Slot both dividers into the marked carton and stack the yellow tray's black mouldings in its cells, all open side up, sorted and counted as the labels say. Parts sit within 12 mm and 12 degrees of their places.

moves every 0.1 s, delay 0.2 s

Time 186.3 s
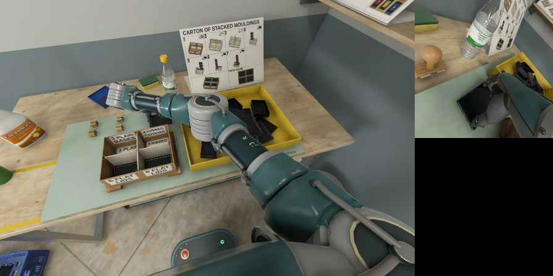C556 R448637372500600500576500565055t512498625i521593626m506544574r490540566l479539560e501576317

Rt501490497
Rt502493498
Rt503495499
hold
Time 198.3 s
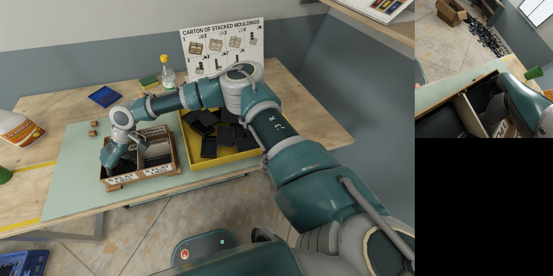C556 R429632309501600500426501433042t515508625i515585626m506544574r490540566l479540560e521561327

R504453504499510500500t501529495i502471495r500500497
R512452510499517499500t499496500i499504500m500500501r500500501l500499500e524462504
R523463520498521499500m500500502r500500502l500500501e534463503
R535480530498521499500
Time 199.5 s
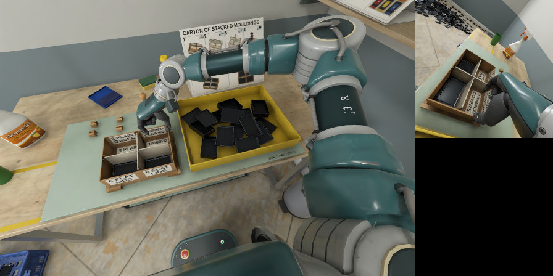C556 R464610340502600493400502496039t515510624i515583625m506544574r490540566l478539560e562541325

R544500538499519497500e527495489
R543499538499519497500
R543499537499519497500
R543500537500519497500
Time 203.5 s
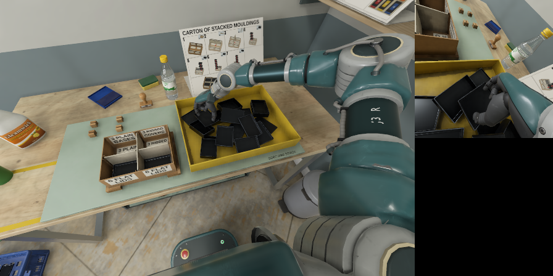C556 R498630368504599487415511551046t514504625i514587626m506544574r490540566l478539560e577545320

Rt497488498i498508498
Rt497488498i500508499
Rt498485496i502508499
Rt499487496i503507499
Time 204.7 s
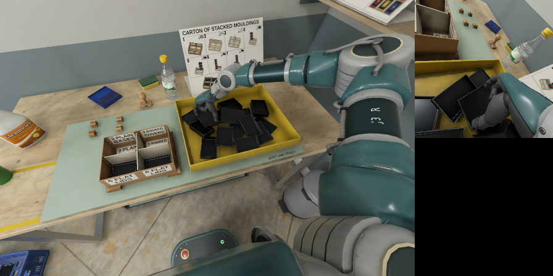C556 R499630368505599487415511551055t514499625i514594625m506544574r490540566l478539560e577545320

Rt498493499i504505500
Rt498490497i504508499
Rt497489497
Rt498489496i501508498
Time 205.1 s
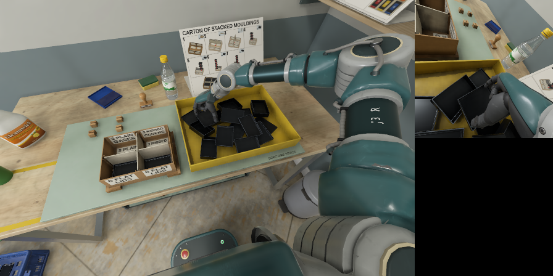C556 R499630368505599487415511551056t513498625i516593626m506544574r490540566l478539560e577545320

Rt498491497i498508498
hold
hold
R500499499
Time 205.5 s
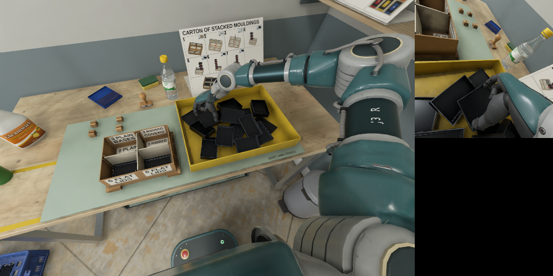C556 R499630368505599487415511551056t511497624i517592625m506544574r490540566l478539560e577545320

R500496499
R499494500
R498494500
hold
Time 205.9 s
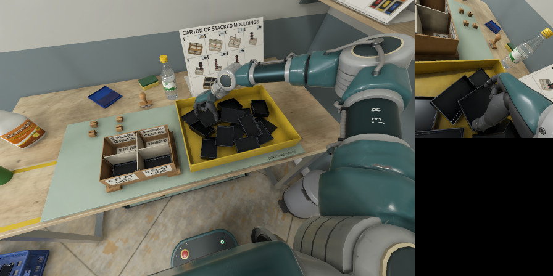C556 R499629368505599487415511551056t510497624i516592625m506544574r490540566l478539560e577545320

hold
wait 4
R500479498500497501500
R498460497500492501500
R492450493501485502500e506488495
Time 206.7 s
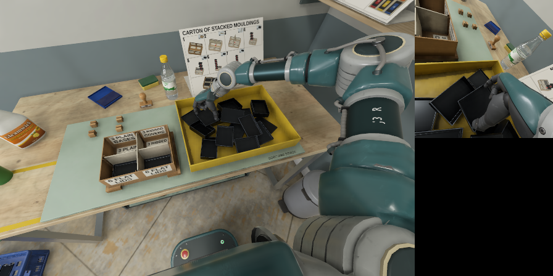C556 R498628368505599487415511551056t510497624i516592625m506544574r490540566l478539560e578545319

R483457485501479503500
R470472476501477503500
R461488468501478503500
R456498464501479503500e479504511
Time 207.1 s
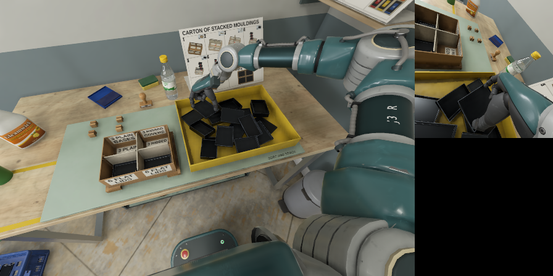C556 R494610364504599489405507531056t510497624i516592625m506544574r490540566l478539560e578541319

R456499463501480503500e475504512
R456499463501480502500e472503512
R456500463501480502500e470507512
R455499464501480503500e466507512
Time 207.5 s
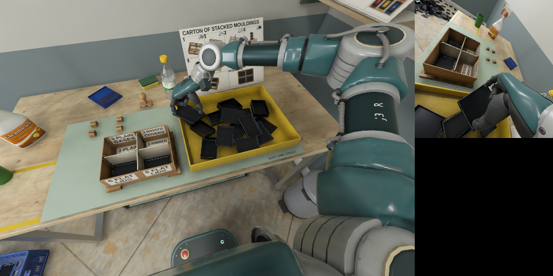C556 R477609351503600492400503502056t510497624i516592625m506544574r490540566l478539560e569542323

R456500463501480502500e463506511
R456500463501480502500e460507510
R456500463502480502500e459508508
R456500463502480502500e457509506
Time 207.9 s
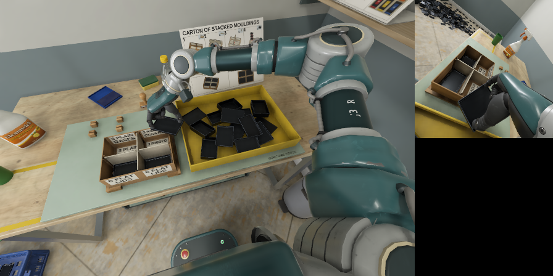C556 R458609335502600495404501471056t510497624i516592625m506544574r490540566l478539560e555544327

R456500463502480502500e453509504
R456499463501480502500e452507501
R457501464501480501500
R462506468502481501500
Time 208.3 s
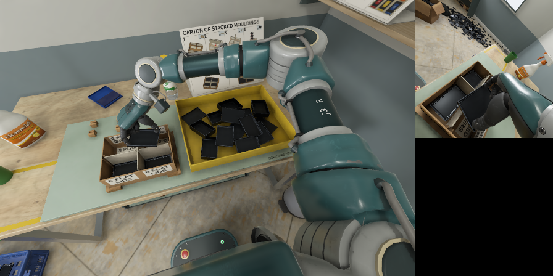C556 R442609323501600498415499448056t510497624i516592625m506544574r490540566l478539560e536547329

R468511473502483501500
R482510483501490501500
R493504493
hold
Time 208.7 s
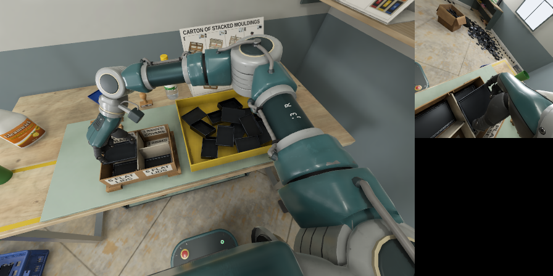C556 R428611311500600500430500428056t510497624i516592625m506544574r490540566l478539560e521551328

hold
hold
hold
hold
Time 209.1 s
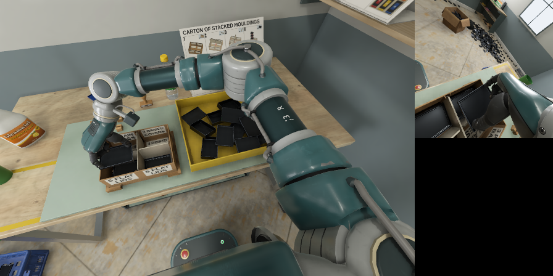C556 R427612311500600500431500428056t510497624i516592625m506544574r490540566l478539560e521551328

hold
R500500499
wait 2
R502503494500502500500
R504507489500504500500
R504513488e505502501
R502517492500502500500e501504501
R500523496
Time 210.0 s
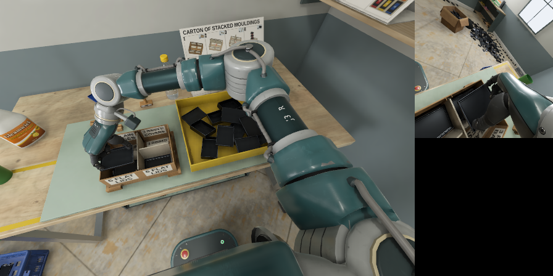C556 R429614308500600500429500430056t510497624i516592625m506544574r490540566l478539560e523552328

R500528498
R500529499
R500527499
R499519499
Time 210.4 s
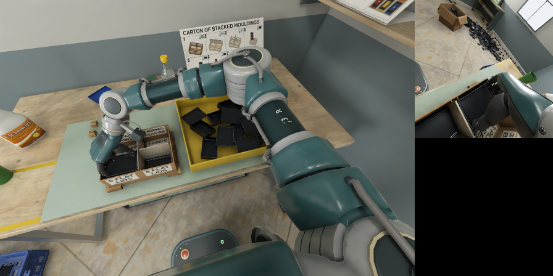C556 R429624307500600499428499431056t510497624i516592625m506544574r490540566l478539560e522558328

R500512499
R500505499
hold
hold
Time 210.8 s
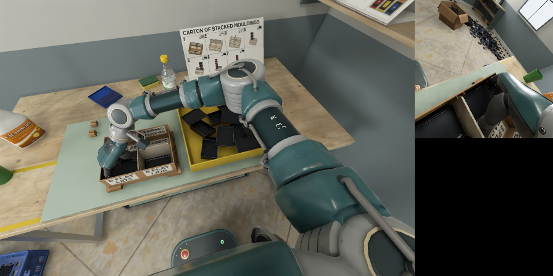C556 R429631307500600499428499431056t510497624i516592625m506544574r490540566l478539560e521562327

R500501499
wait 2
R499501499t505503501i500497500
Rt505509501i500491500
Rt504512500i499488500
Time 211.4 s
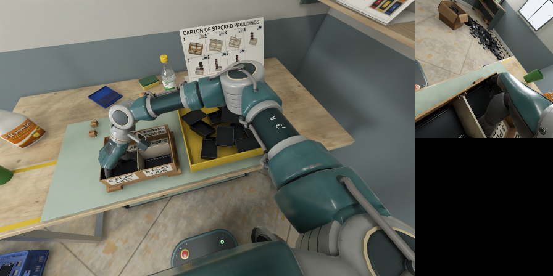C556 R429631307499600499428499431056t510497624i516592625m506544574r490540566l478539560e521562327

R500500499t501511500i499494500
Rt500509500i500494500
Rt500506500i501491500r500500499l500500499
Rt501519498i502477497m500500497r500500497l501500497
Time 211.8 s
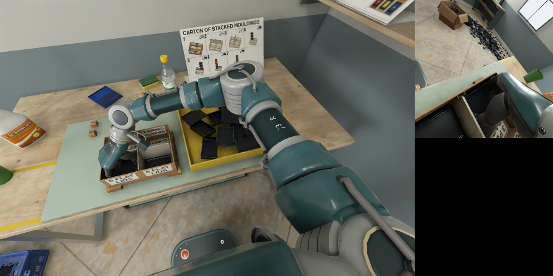C556 R429632307499600499428499431039t515510624i515584625m506544574r490540566l478539560e521562327

Rt503532493i504465491
Rt502527494i503477494m500500497r500500497
R499499499t499491502i498514503m500500502r500500502l500500502
R499497499t498476505i497528507l500500502e499495500
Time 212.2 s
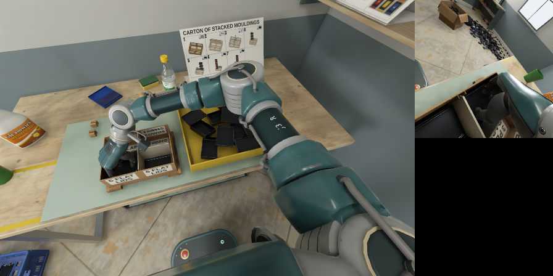C556 R429632307500600499428499431000t517537620i518552619m506544571r490540563l479539557e521562327

R500491499
R500483499m500500501l500500501
R500468499500503500500m500500501
R501456501499506500500e509474503
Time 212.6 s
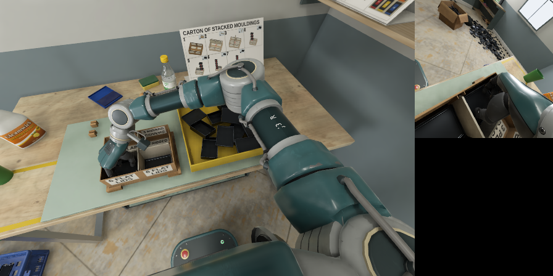C556 R429629307500600500428499431032t515514625i515579626m506544574r490540566l479539559e522559327

R511454508498513500500e523469504
R523462517496519500500e536471504
R537478527495521500500
R544491533495520499500
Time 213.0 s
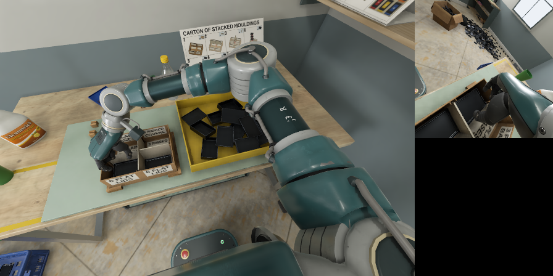C556 R432614310499600498420498440034t515513625i515580626m506544574r490540566l479539560e531547329

R548500536495519499500e554498498
R547500536496519499500
R547500536496518498500
R547500535496518497500e545499490
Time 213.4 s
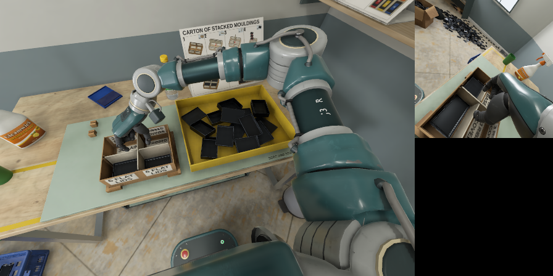C556 R449609323498600491406495465034t515513625i515580626m506544574r490540566l479539560e552545328

R547500536496519497500e542497488
R547499536496519497500e538497487
R547500535496518497500e534501487
R547500535496518497500e532500486
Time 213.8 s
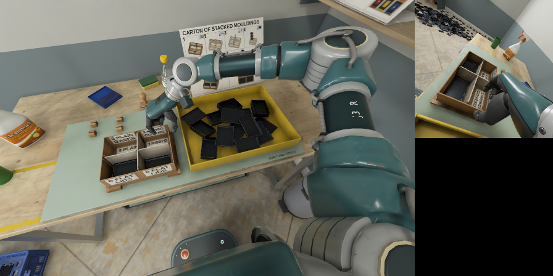C556 R468610337498599486400496491034t515513625i515580626m506544574r490540566l479539560e569544323

R546500535496519497500e527500487
R544502534496518496500e523502488
R535512527496516496500e515505492
R525521518497513497500e508506496
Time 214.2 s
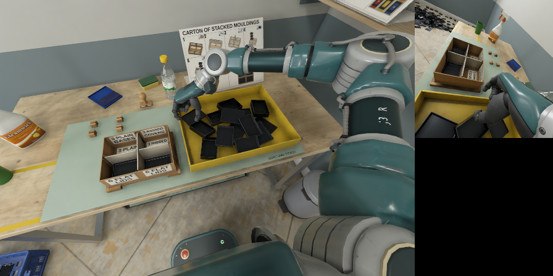C556 R489610353497598479402501520034t515513625i515580626m506544574r490540566l479539560e580544318

R512518508e504505498
R504507502500503499500e502503499
hold
hold
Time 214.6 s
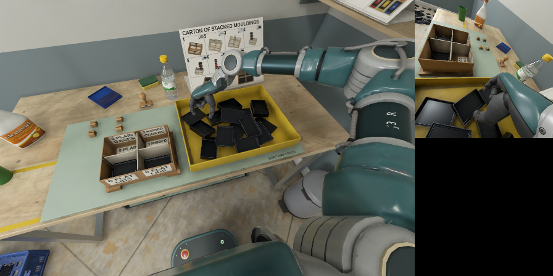C556 R496616358497597476405504532034t515513625i515580626m506544574r490540566l479539560e583546317

R499499499
hold
hold
R499499499
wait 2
R498509496
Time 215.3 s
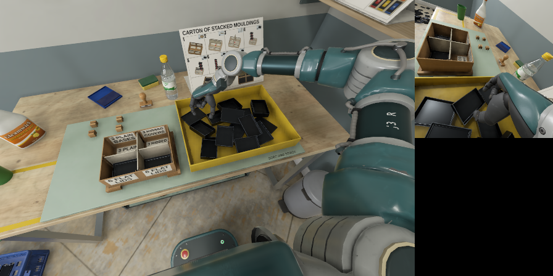C556 R496616358497597477405505532034t515513625i515580626m506544574r490540566l479539560e583546317

R497519494500500499500
R497526492
R497525493500501499500
R498524493
R498522493e497509502
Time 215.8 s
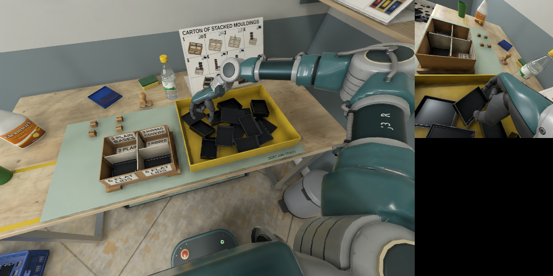C556 R495624356498597477406506532034t515513625i515580626m506544574r490540566l479539560e582550318

R499516494e498504501
R499510496
hold
R500501499
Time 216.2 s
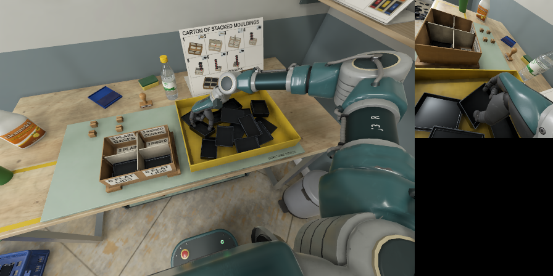C556 R495631354498597476406506533034t515513625i515580626m506544574r490540566l479539560e580552318

hold
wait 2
Rt498486500i504511500
hold
Rt498488499i504511500
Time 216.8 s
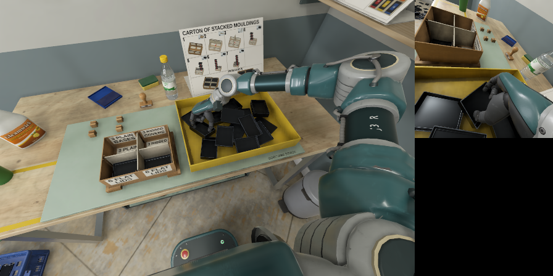C556 R495632354498597477406506533034t515513625i515580626m506544574r490540566l479539560e581552318

Rt499495499i503507500
Rt499492498i505510499
Rt499491498i505511498
Rt499489498i505511498
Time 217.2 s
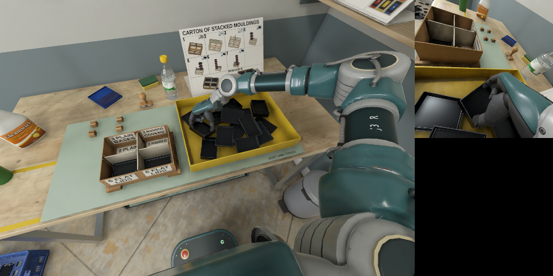C556 R495632354498597477406506533048t513504625i521589627m506544574r490540566l479539560e581552318

Rt498486498i502511498
Rt496485498i499511498
Rt494486497i495511498
hold
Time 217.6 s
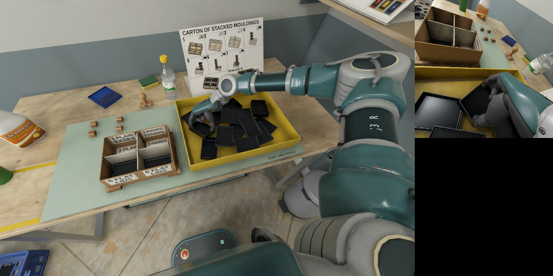C556 R495632354498597477406506533048t513504625i524589626m506544574r490540566l479539560e581552318

hold
R499493499
R499485500501499500500
R499469500502496501500
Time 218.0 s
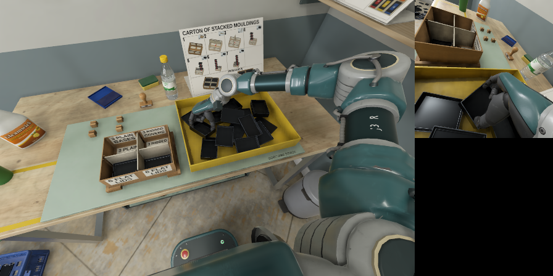C556 R495632354498597476406506533048t509503624i519588626m506544574r490540566l479539560e581552318

R499457498502491502500
R492449496503485503500e502488498
R484452492504481503500e493487503
R468467487504479503500e481493510
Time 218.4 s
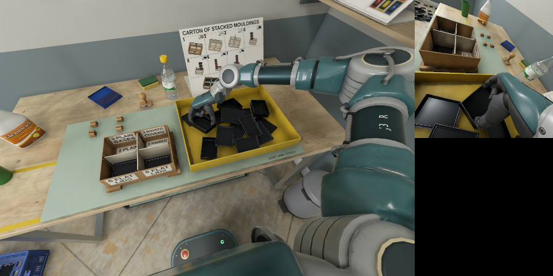C556 R494619354498598479403503525048t508503624i519589626m506544574r490540566l479539560e583548317

R456484482504479503500e469498516
R448496479503480503500
R447498479504481503500
R447500478504481502500
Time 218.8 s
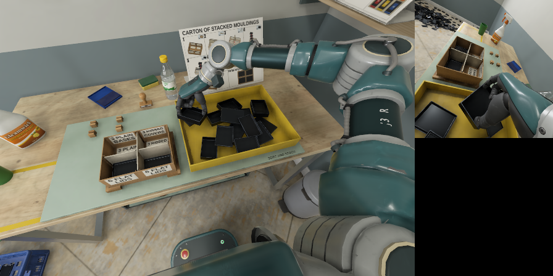C556 R481607350499599485400498497048t508503624i519589626m506544574r490540566l479539560e572545322

R448500478504481502500e453505514
R447500478504481502500e451502511
R448500478504482502500
R448500478504482501500
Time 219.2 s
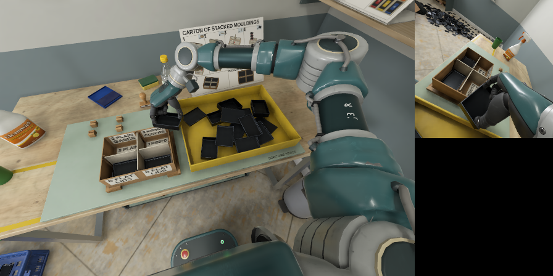C556 R460607342499599489405496470048t508503624i519589626m506544574r490540566l479539560e554547328

R448499478504481501500
R448500478504481501500e441505498
R449501479504482501500
R455506481504483500500
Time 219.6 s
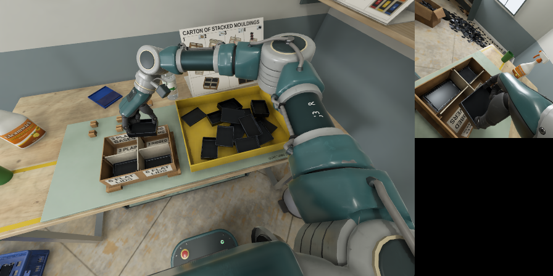C556 R437608333500600495418497443048t508503624i519589626m506544574r490540566l479539560e531550329

R463511484504485500500
R478510490502490500500
hold
hold
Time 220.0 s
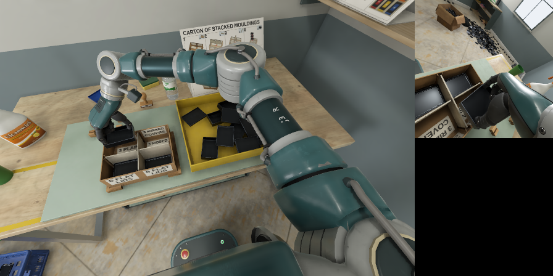C556 R423611328500600500430500428048t508503624i518589626m506544574r490540566l479539560e513553325

hold
hold
hold
hold
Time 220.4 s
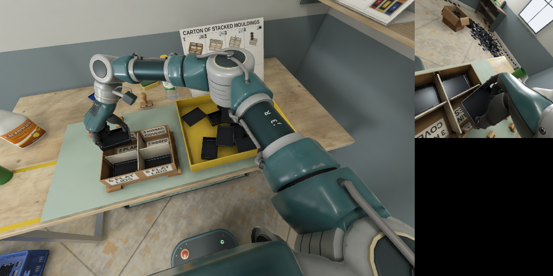C556 R422611327500600500432500427048t508503624i518589626m506544574r490540566l479539560e513554325

hold
R502507498500508500500
R503514498500514500500e514500504
R504521498500512500500e512504503
R501523499501506500500e504509500
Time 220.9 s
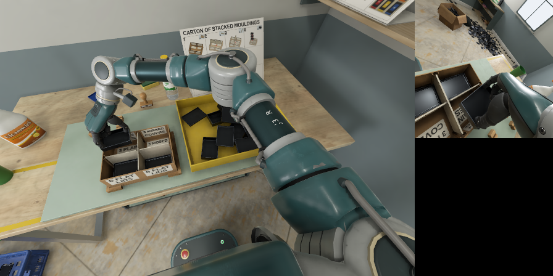C556 R423615327500600500423500436048t508503624i518589626m506544574r490540566l479539560e516554326

R500529498e498518499
R499532499e495520498
R500534499e496521497
R500530499500500501500e496519497
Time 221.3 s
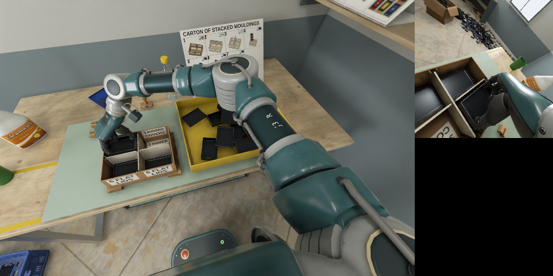C556 R423626327501600500421501438048t508503624i518589626m506544574r490540566l479539560e516559326

R500524498e496515497
R500516498
R500506499
hold
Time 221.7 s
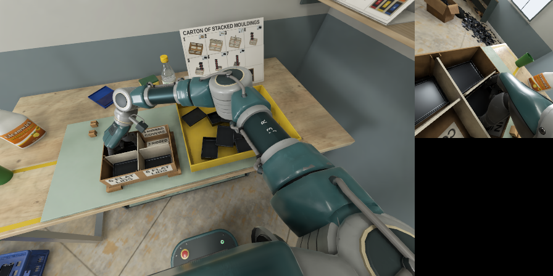C556 R423635327500600500421500438048t508503624i518588626m506544574r490540566l479539560e515565325

hold
R500502499t507499500i497499499
R500501499t507505500i497497499
R500500499t506507500
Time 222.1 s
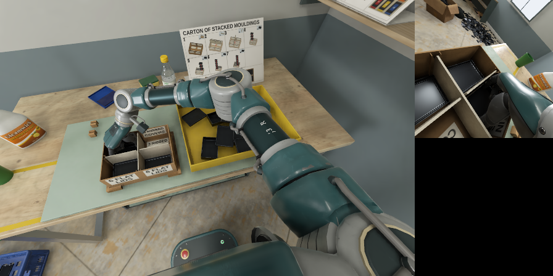C556 R423635327500600500421499438048t509503624i518588626m506544574r490540566l479539560e515565325

R500496499t502503500i499496500
R500491499t501503500
R500484499t501511500i501486500m500500499r500500499l500500499
R499470499500503500500t500501500i500499500m500499500r499500500l501500500
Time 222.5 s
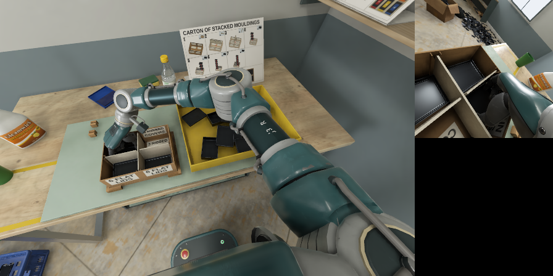C556 R423634327500600500421500438041t515508624i515584625m506544574r490540566l479539560e515564325

R500457499500508500500t499500500m500499500l501500500e511471505
R505450500500517500500t499496500m500500501r500500501l500500501
R513452501500525500500m500501500e529452506
R530466505500529500500e542451504
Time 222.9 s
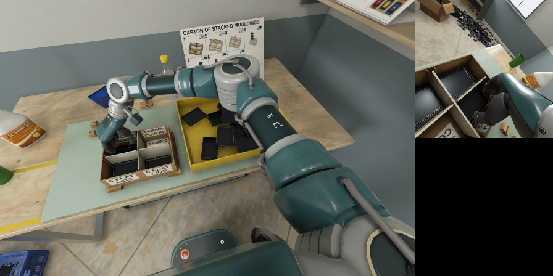C556 R424619327500600500415500447037t515511624i515582625m506543574r490540566l479539559e520554327

R544481508500529500500
R554494509500528500500
R555497509500527501500e547457490
R556499509500527500500e540456485
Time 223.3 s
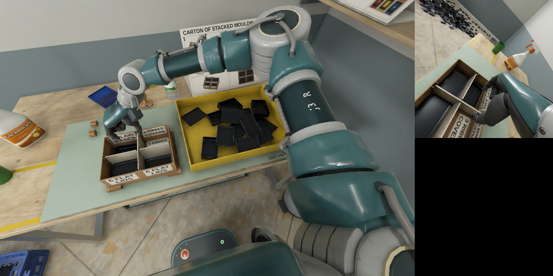C556 R439609330500600500401500485038t515510624i515583625m506544574r490540566l479539560e538535327

R555499509500527500500e539465484
R555500508499527499500e546486487
R555500508499527500500e557507489
R555500509500527500500e563525489
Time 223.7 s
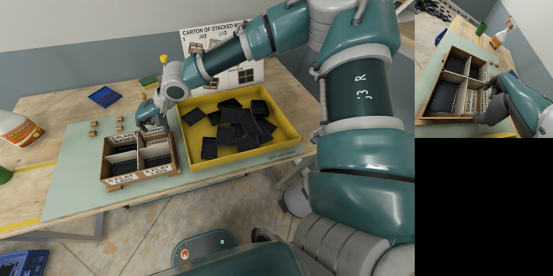C556 R462609334499600500402499522038t515510624i515583625m506544574r490540566l479539560e556521322

R555500510501527500500e560525485
R554499510500527499500e555525481
R554499509500527499500e550524477
R554499509500526499500
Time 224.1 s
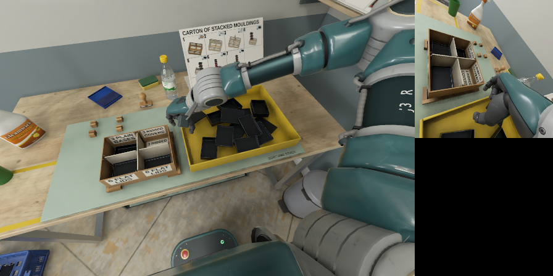C556 R486610338499600499420500560038t515510624i515583625m506544574r490540566l479539560e580530315

R555500509500526499500
R554500509500526499500
R551503508500526500500e535520470
R540513507500523500500e522521480
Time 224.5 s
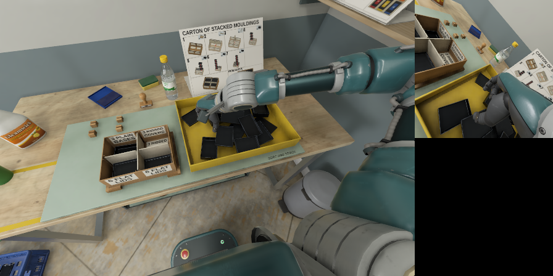C556 R506610341499600499443500582038t515510624i515583625m506544574r490540566l479539560e597538304

R527522504500518499500
R512518502500510499500
R503507500500504499500
R500500499
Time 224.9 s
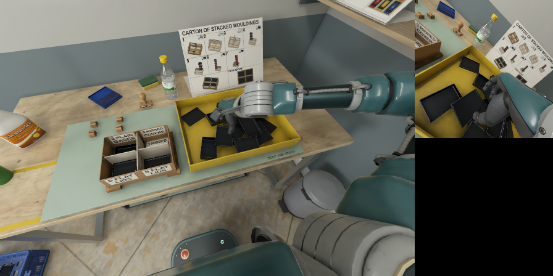C556 R518616344499600499465500594038t515510624i515583625m506544574r490540566l479539560e603544299

hold
hold
R498512498
R498524498
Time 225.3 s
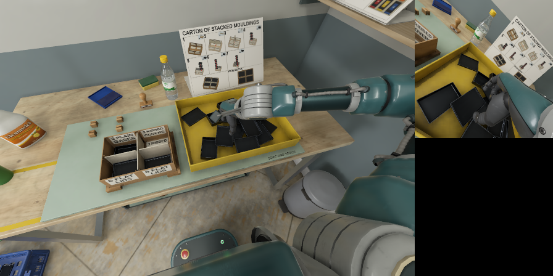C556 R518616344499600499466500594038t515510624i515583625m506544574r490540566l479539560e603544299

R498532497
R498529498
R498522498
R499513499
